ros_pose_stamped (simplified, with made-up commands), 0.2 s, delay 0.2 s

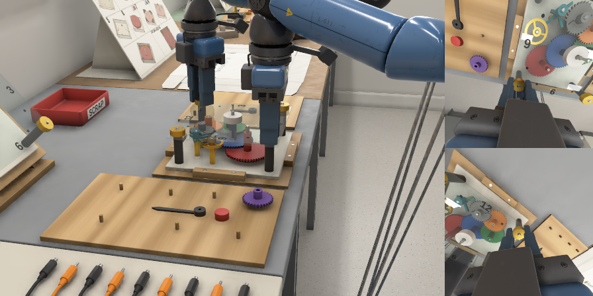R 486 -82 82, 0 0 -100, 76 -64 0, 24. L 326 79 82, 0 0 -100, 4 -100 0, 23. Base. Camera 205 939 440, 21 -89 -40, -97 -22 -1
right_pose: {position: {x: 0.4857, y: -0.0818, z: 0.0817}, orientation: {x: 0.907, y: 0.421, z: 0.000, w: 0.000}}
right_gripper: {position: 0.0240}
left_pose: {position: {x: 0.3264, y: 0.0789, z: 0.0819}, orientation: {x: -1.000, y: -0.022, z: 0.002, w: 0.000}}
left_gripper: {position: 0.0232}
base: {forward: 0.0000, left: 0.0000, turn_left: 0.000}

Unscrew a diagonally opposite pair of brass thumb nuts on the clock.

right_pose: {position: {x: 0.4860, y: -0.0818, z: 0.0825}, orientation: {x: 0.635, y: 0.773, z: 0.000, w: 0.000}}
right_gripper: {position: 0.0001}
left_pose: {position: {x: 0.3265, y: 0.0789, z: 0.0815}, orientation: {x: -0.893, y: -0.451, z: 0.002, w: -0.001}}
left_gripper: {position: 0.0000}
